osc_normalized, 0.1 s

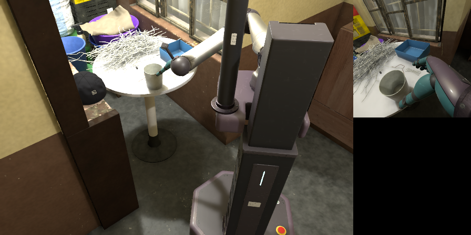R 360 424 857, 32 66 -68, 90 -44 0, 96, tips 15 -13 123, 21 106 124, 4 106 126, -13 107 122, -27 102 104. Camera -778 197 1629, 72 12 -69, 14 -99 -2

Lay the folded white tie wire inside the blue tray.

[0.000, 0.000, 0.000, 0.000, 0.000, 0.000, -1.00, 0.000, 0.000, 0.000, -0.006, 0.003, -0.001, 0.000, -0.046, 0.000, 0.000, -0.007, 0.000, 0.000, 0.000, 0.000]
